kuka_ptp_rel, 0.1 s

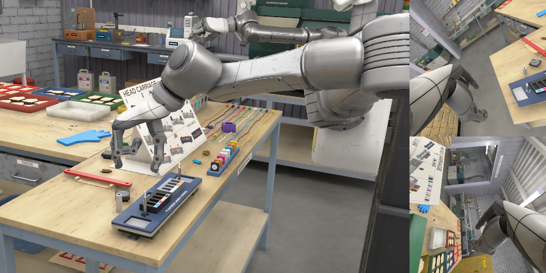R joints 47 98 -38 113 69 -17 -12, 694 -444 387, 81 -15 -56, 44 80 41, 17, tips 15 27 134, 17 73 135, 7 47 80, -10 43 71. L joints 73 128 -80 141 72 -49 58, 433 509 229, 0 0 -100, -97 -24 0, 37, tips 13 -14 134, 16 -88 136, 7 -47 80, -11 -43 71. Torso joints 691. Base. Camera 46 1202 551, 32 -90 -31, -94 -35 5

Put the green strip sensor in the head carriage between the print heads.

R: PTP_REL {A1 2.36, A2 -0.96, A3 -4.56, A4 -0.24, A5 5.50, A6 -5.33, A7 -1.85}
R: GRIP(16.9)
L: PTP_REL {A1 0.01, A2 0.03, A3 0.03, A4 -0.01, A5 0.07, A6 0.00, A7 -0.06}
L: GRIP(37.3)
